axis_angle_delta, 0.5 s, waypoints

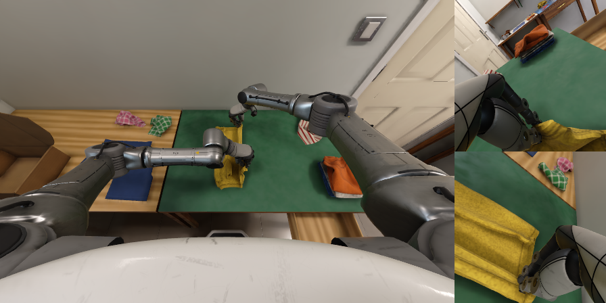R 748 -62 848, 5 -18 -98, 19 97 -16, 0, tips 17 44 135, 25 50 134, 9 55 136, -11 52 132. L 478 -85 861, 2 -14 -99, -13 98 -14, 0, tips 17 -40 135, 26 -55 136, 2 -53 136, -11 -50 130. Base. Head 0 56. Camera 128 0 1496, 55 0 -83, 0 -100 0

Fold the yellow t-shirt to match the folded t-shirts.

right position: 0.1 -1.8 -0.1; rotation: 0.98 0.08 0.16 4.2; thumb: 0.6 4.1 -2.2; index: -0.6 -1.9 -1.0; middle: -0.3 -1.3 -0.7; ring: 0.0 0.0 0.0
left position: 0.1 -3.2 -0.7; rotation: 1.00 0.09 0.02 8.0; thumb: 0.5 -3.9 -2.0; index: -0.7 2.4 -1.2; middle: 0.4 1.3 -0.7; ring: 0.0 -0.1 0.1
base: 0.0 0.0 0.0
